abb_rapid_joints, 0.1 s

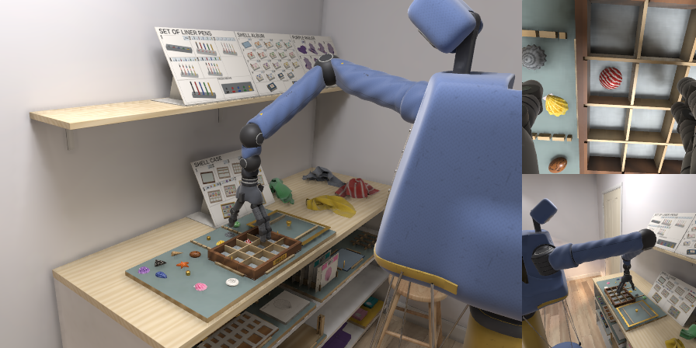R joints 104 26 -126 107 -58 3 -6, 715 -114 93, 1 0 -100, -99 11 -1, 148, tips 0 -85 179, 15 85 180, -15 85 180. Torso joints 786. Base. Camera -80 1105 772, 50 -81 -30, -85 -53 3
MoveAbsJ [104.1,26.0,-126.0,107.3,-58.0,3.1,-5.5], vmax, fine, tool0;
g_MoveTo 147.6;
Set_thumb [0.0,-85.4,179.2];
Set_index [15.2,84.8,179.8];
Set_middle [-15.2,84.7,179.9];
Set_torso [785.8];
Set_base [0.0,0.0,0.0];

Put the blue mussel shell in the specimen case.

g_MoveTo 152.3;
Set_thumb [0.0,-93.1,176.4];
Set_index [15.2,90.8,177.6];
Set_middle [-15.2,90.9,177.6];
